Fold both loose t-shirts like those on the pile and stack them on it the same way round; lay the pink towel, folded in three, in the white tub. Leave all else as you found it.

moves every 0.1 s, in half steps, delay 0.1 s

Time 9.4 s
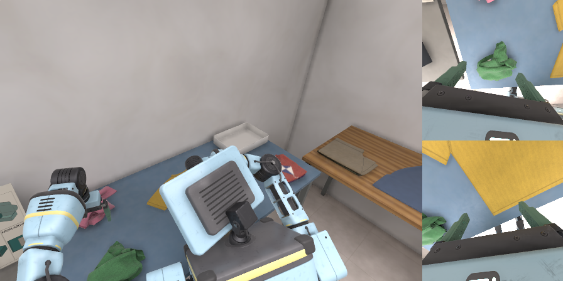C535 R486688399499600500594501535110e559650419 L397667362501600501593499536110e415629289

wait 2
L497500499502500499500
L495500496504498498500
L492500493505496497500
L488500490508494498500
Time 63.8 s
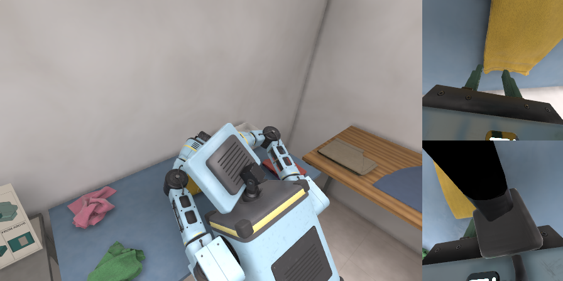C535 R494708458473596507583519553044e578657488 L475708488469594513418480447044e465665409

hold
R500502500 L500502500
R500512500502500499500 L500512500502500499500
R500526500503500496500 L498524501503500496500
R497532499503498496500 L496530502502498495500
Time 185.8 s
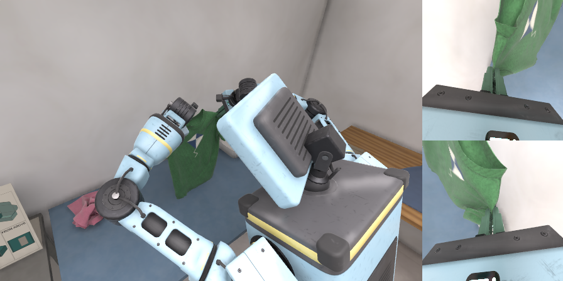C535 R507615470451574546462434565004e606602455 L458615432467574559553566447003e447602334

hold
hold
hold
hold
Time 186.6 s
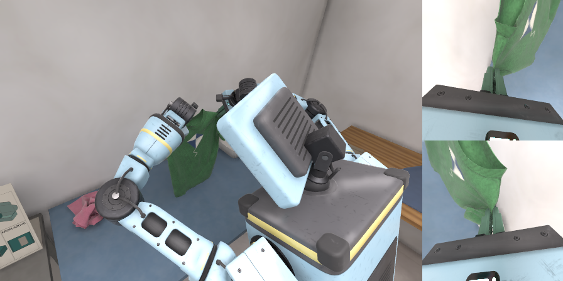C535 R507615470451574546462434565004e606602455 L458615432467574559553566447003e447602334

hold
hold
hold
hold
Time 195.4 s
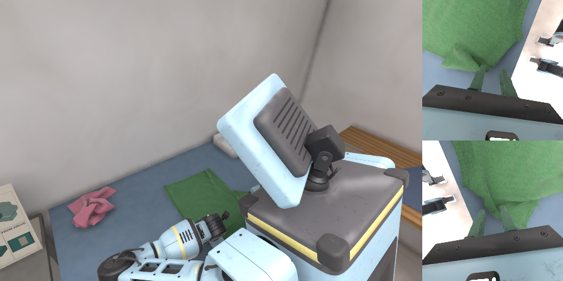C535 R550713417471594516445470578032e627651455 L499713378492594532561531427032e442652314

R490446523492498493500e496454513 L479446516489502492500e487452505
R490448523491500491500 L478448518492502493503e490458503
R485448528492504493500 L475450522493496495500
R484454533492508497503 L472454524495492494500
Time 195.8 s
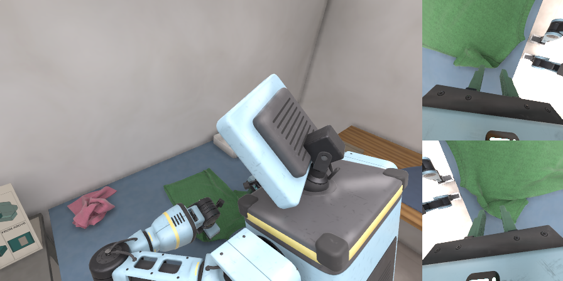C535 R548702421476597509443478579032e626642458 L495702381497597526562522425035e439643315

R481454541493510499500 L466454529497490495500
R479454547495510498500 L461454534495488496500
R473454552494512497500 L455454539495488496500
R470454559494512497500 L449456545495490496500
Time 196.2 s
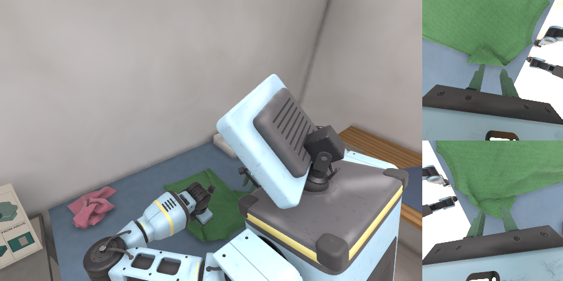C535 R544692430478597505448484584035e626636459 L488692387500598522568516429035e438636315

R468456564495510498500 L444458549497490495500
R470460563495510498500 L448460547497490495500
R480474540e488482502 L466474531
L488490511500498500500
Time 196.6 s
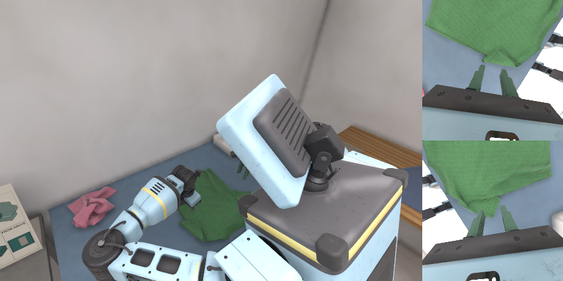C535 R537682443480598502455489589035e623632459 L477682396503598519574511434035e438632318

R500500500
hold
hold
B504495500
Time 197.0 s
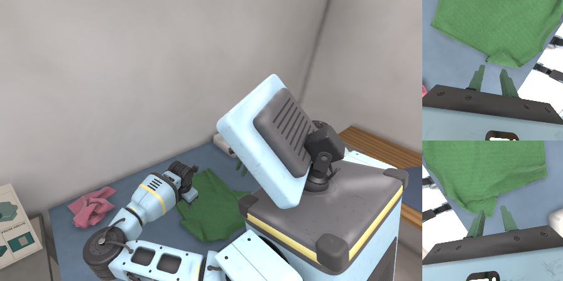C535 R536681445481598502455489589035e623630459 L475681398503598519575511434035e438631319

B510487500
B516479501
B521474501
B522472501
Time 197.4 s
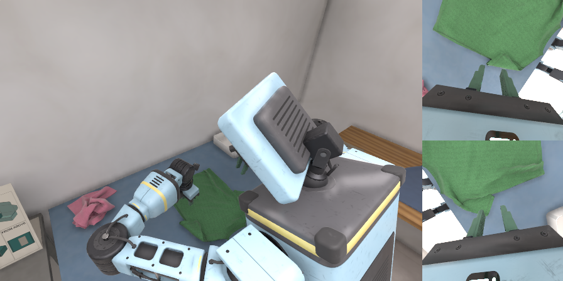C535 R538681450481598503455489589035e624630465 L477681403503598520575511434035e440632324

B520474500
B515481500
B508490500
hold
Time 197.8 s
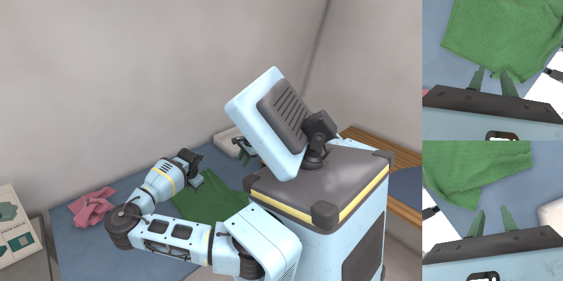C535 R541681465480598502455489589035e627630479 L480681417502598519575511434035e443632338

hold
hold
hold
hold
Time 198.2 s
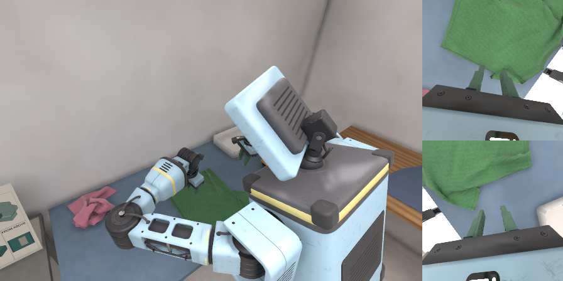C535 R541681464481598502455489589035e628630479 L480681417503598520575511435035e444631338

hold
hold
R483508480497516499500 L488508508501488497500
R469516462495530498500 L476516519502476495500
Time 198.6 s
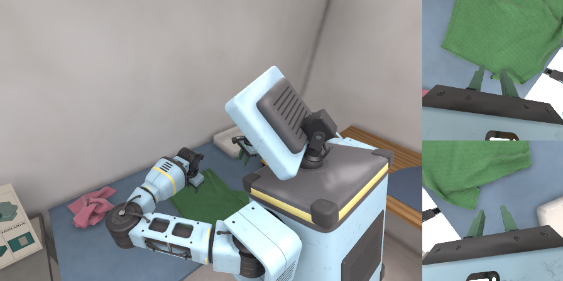C535 R541681465481598502455489589035e628630479 L480681417503598519575511435035e444632338

R461520455494536497500 L469520523502472495500
R460518453494536497500 L469518523502472495500
R462518452493536499500 L471518522503472494500
R463518454493536499500 L471516522504472495500
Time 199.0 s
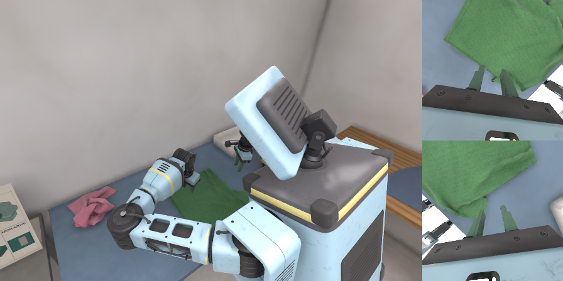C535 R534685456483599502478494597035e616633479 L475685422503598521586508450035e444634339

R463518454493536499500 L471518522503472496500
R462520452494536497500e443510487 L472518524502472495503
R461520455494536497500e444508484 L472518524503472494500
R461518455493536499497 L471518522503472494500
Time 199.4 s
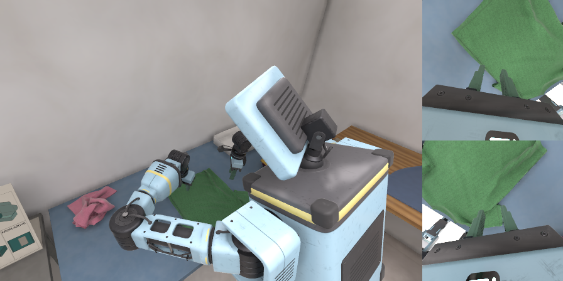C535 R526689445485599501505500600035e604636476 L468689427502597523595505470037e445637340

R463518454493536499500 L473520521502472495500
R463518454493536499500 L473518521503474496500
R463518454495536498500 L472516524503474496500
R462518452495536498500 L471518522503472494500
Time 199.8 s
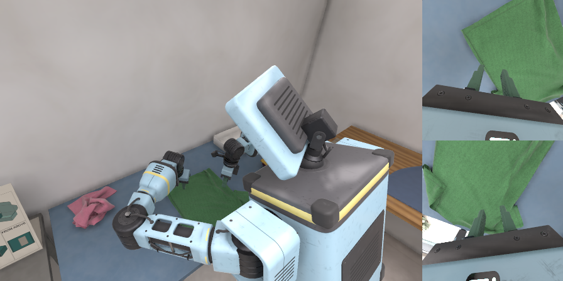C535 R517693435487599499532505595032e593640472 L462692431501597525599502490038e446639342

R462520452493536499500 L471518522503472494500
R461518455493536499500 L471518522502472495500e505504513
R463518454492536497500 L472518524503472496500
R463518454492536497500e456512467 L471518522503472496500
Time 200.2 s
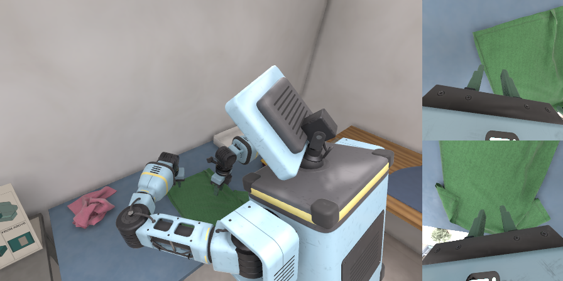C535 R509697425488599498556509582032e582645465 L456696436500596527599497511038e447641345

R463518454495536498500 L473518521503472494500
R463518454495536498500 L471516522503472494500
R463520454493534499500 L471518522502472495500
R461518455493534499497 L472518524503472496500
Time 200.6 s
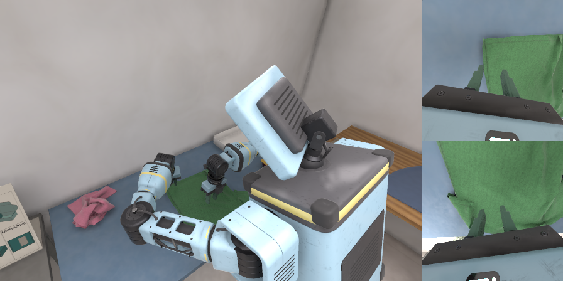C535 R501701415490599495577511563032e573648458 L450700441498596529595493532038e448643348

R463518454493536499497 L472518524503472496500
R461518455493536499500 L473518521503474494500
R462518452493536499500 L471518522503472494500
R464516458495532498500e469508458 L473516521503474496500
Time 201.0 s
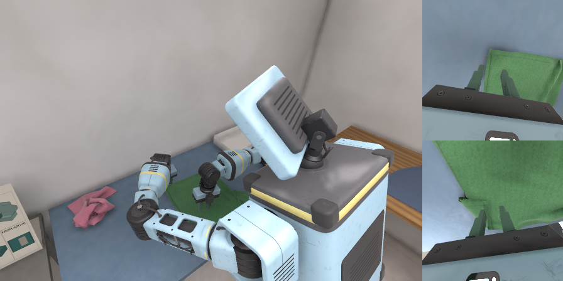C535 R492705405489599493591513540029e565652448 L444704446496595530586488550038e451645353

R477510474497520499500e480502474 L482508514502484499500
hold
hold
hold
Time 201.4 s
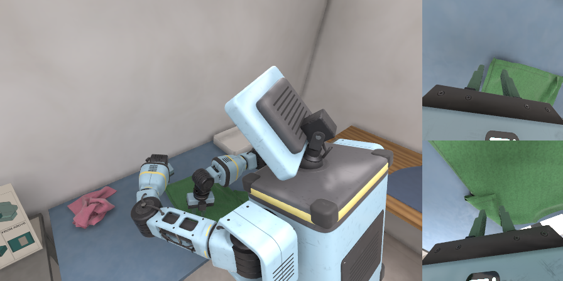C535 R487707399489599492596512525029e561653442 L440707449494595530578486561038e453647356

R504516498502500499500 L501516502498500501500
R507530496504500495500 L500534504496500502500
R508534494505500493500 L500540504497500504500
R507530496503500494500 L500532504498500505500e508506512
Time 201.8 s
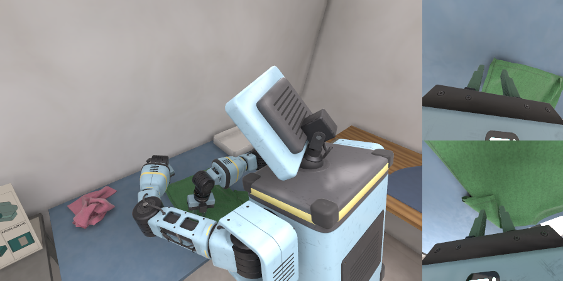C535 R488710399491599493596511525029e561655441 L440710449493596529578487561038e454648357

R505530497503500494500 L498530501497500504500
R504526498504500495500 L499526503497500504500
R502524499 L500528500
R500524500502500499500 L500524500
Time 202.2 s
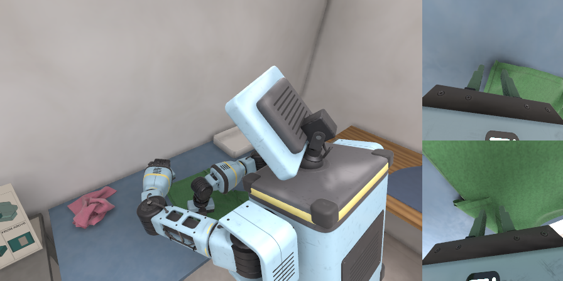C535 R489717398495600496597506525029e559657438 L440717450490596527579491561038e456650360

R500520500 L500520500
R500516500 L500516500
R501510502 L500510500
R500504500
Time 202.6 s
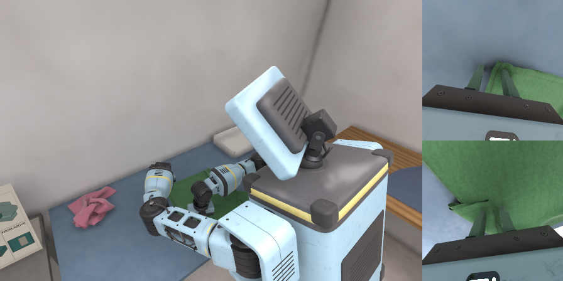C535 R489721398496600497597505525029e560659437 L440721450490596527579491561038e457652360

L500502500500500500497
hold
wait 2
R498500501 L504502503
R496500500500500500495 L505504504500500500495
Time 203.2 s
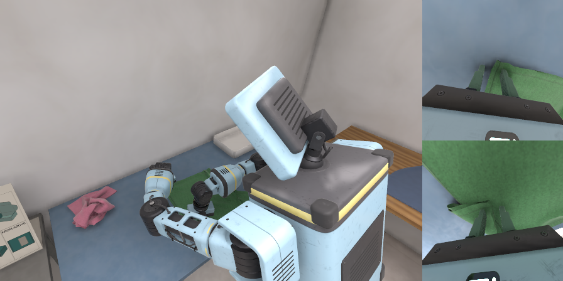C535 R489722398496600497597505525029e560659436 L440721450490596527579492561035e457652360

R495500498 L507504505
R495500498500500500490 L507504505502500499494
R496500500500500500496 L510504506
R496500500500500500497 L508504507501500497494
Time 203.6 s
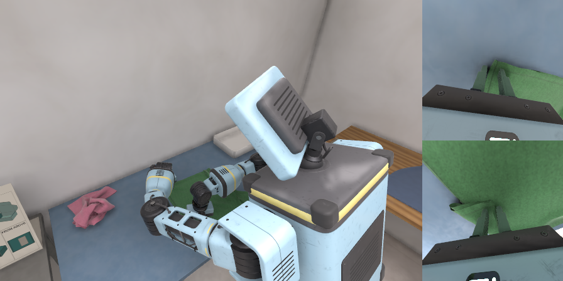C535 R489722398496600497597505525019e559659436 L440722450489596527579492561025e458652361

R495500498 L511504508
R493500499500500500496 L508504507500502500490
L508504507500502500490
R496500500500500500494 L504504503500500500495
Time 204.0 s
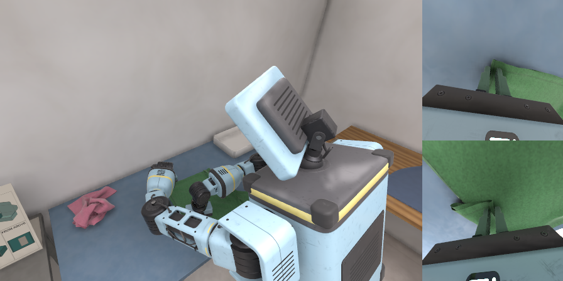C535 R487722398496600497597505525012e558659434 L442722452490596527579491561010e458653362

R496500500500500500494 L504504503499500498495
R496500500500500500495
L501504502500500500500
hold
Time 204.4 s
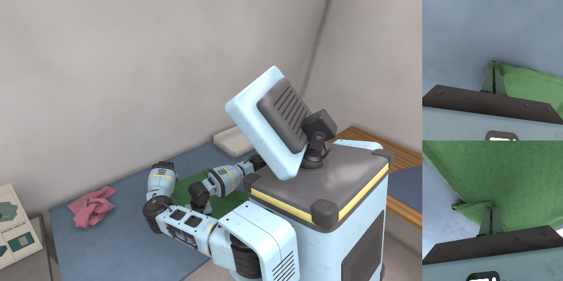C535 R487721398496600497597505525002e558658434 L443722452490596527579491561002e459653363

hold
hold
R500498500 L499502498
R497484499500502500500 L500490500
R495468496e493480504 L500478500
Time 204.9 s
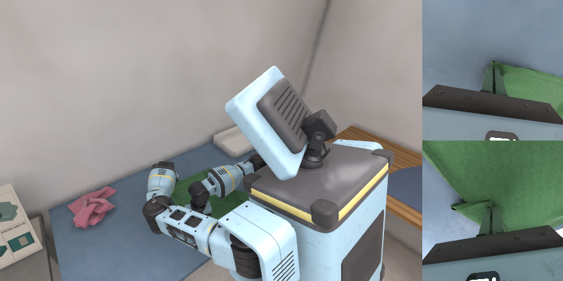C535 R487721397496600497597505525002e558658434 L443721452490596527579491560002e459653363

R495458496500504500500e492474506 L501468502503498501500
R498456496 L503468501
R501456497 L504472503
R502452499500504500500 L505472504501500502500
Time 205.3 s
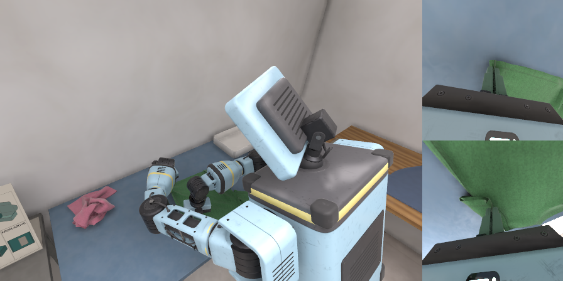C535 R486712397495600497597505523002e556654435 L443715452489595528579491561002e457650361

R504446500498506501500 L507472505498502505500
R510444502495506503500 L511472508496504509500
R513446504496506505500 L515476512495504512500e506476520
R517454507494508505500 L516480514493504513500
